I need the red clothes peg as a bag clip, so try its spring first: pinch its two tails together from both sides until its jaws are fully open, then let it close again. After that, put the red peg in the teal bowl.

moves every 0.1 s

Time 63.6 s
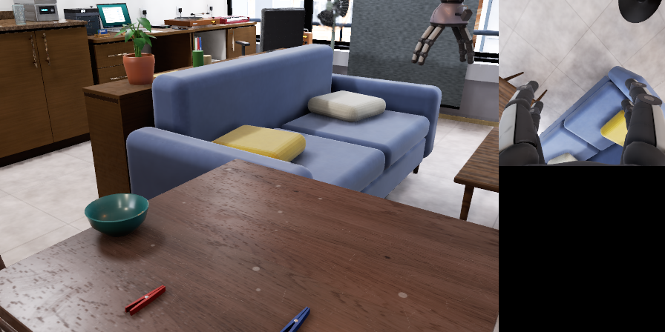C522 R640548569500600500401500486126t518426647i518574647m482574647r482426647e648487545

hold
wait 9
R500502500
R500508500e500508500
R500516500e500516500
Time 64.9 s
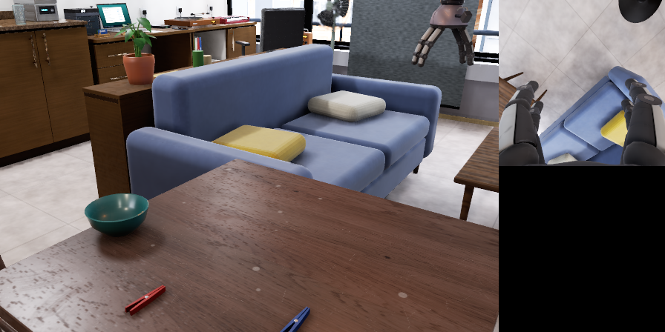C522 R640550569500600500401500486126t518426647i518574647m482574647r482426647e648488545

R500523500e500521500
R500529500e500524500
R500530500e500524500
R500529500e500523500
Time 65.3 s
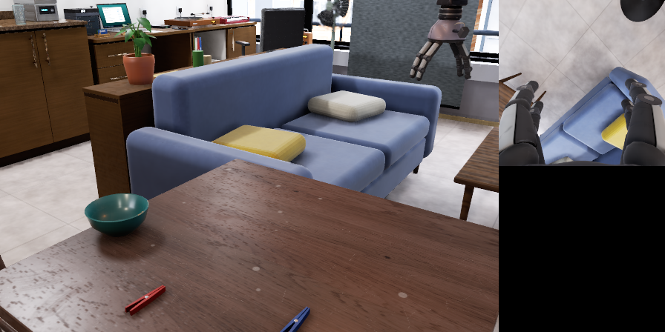C522 R640559569500600500401500486126t518426647i518574647m482574647r482426647e648497545

R500531500e500523500
R500530500e500524500
R500530500e500524500
R500530500e500523500
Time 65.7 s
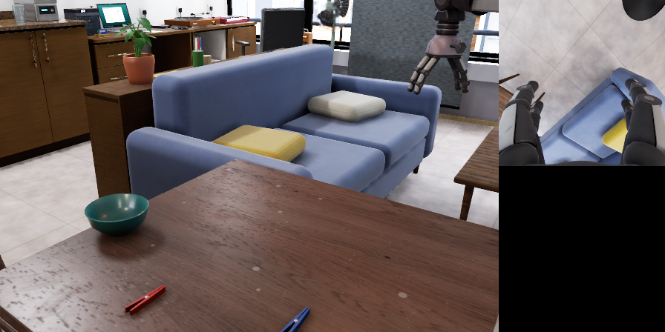C522 R640570569500600500401500486126t518426647i518574647m482574647r482426647e648507545

R500527500e500524500
R500520500e500520500
R500511500e500511500
hold
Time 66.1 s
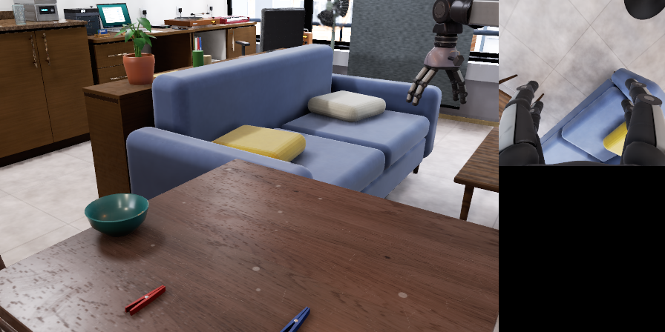C522 R640577569500600500401500486126t518426647i518574647m482574647r482426647e648515545

hold
R491499491500497500500t500502500i500498500m500498500r500502500
R481500480500493500500t500508500i500492500m500492500r500508500
R469500468500489500500t500512500i500488500m500488500r500512500
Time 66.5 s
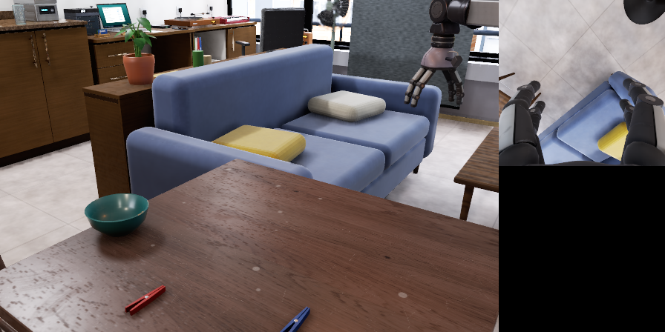C522 R635577564500600500402500479121t518431647i518568647m482568647r482432647e645515542

R463500461500486500500t500511500i500489500m500489500r500511500
R460500458500485500500t500508499i500490499m500490499r500511499
R459500457500485500500t500506500i500489500m500489500r500511500
R458500456500485500500t500505500i500489500m500489500r500511500
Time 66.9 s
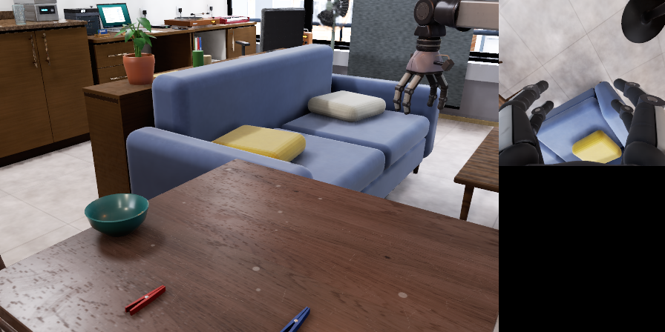C522 R620577549500600500408500462098t518442647i518556647m482556647r482444647e631515526

R459500457500485500500t500506500i500488500m500488500r500512500
R460500458499485500500t500507500i500489496m500489496r500511496
R460500458499486500500t500508500i500489491m500489491r500511491
R459500458500486501500t500508500i500488485m500488485r500513485
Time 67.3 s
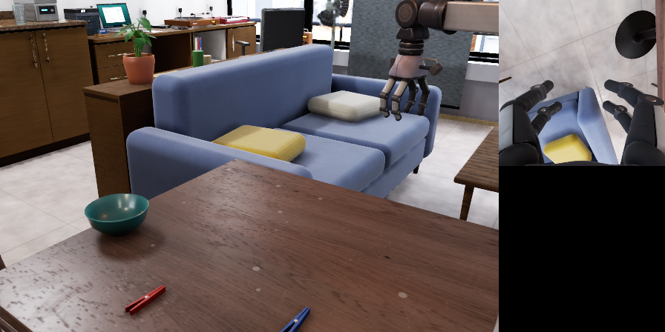C522 R603577531501600500418501443075t518450647i518541643m482541643r482459643e616515510

R459500457500485501500t500509496i500488487m500488487r500512487
R460500458500485500500t500509492i500489492m500489492r500511492
R459500457499485500500t500509489i500489497m500489497r500510497
R458500457499485500500t500512488i500495500m500495500r500505500
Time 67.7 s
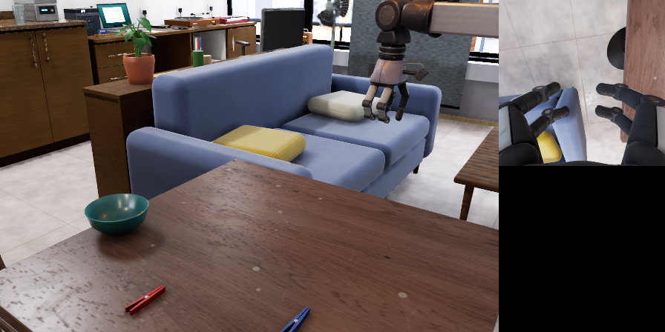C522 R584577512500600500434500425046t518463637i518525631m482525631r482475631e601515494

R459500457500485501500t500511491i500495500m500495500r500505500
R460500458500485501500t500509495i500495500m500495500r500505500
R459500456500485500500t500506499r500504500
R460500458499485500500t500505500
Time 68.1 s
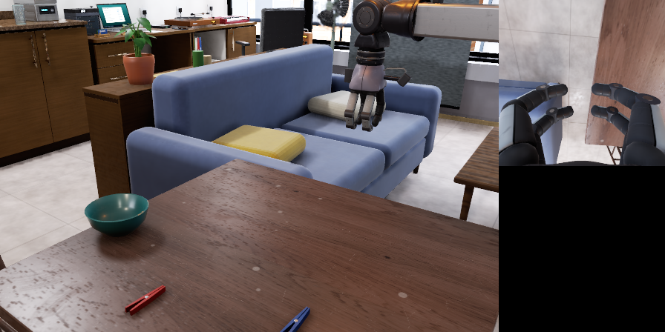C522 R567577494501600501451501413030t518475631i518520631m482520631r482480631e587515478

R459500458499485500500t500504500i500500499m500500499
R459500458500485500500t500505498i500495498m500495498r500505498
R459500458500486501500t500502500i500500501m500500501r500501500
R459500457500486501500t500502499i500496499m500496499r500504498
